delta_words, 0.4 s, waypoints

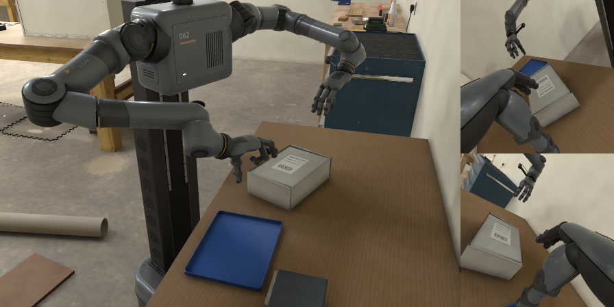R 59 554 976, 36 91 23, 77 -42 48, 96, tips 17 -13 122, 29 105 124, 6 107 125, -13 40 66. L 326 536 1348, -14 98 -11, 62 18 76, 96, tips 17 13 122, 29 -106 123, 6 -107 125, -18 -107 121. Base. Camera 741, -1 47 88, 100 2 0

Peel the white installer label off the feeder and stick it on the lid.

done
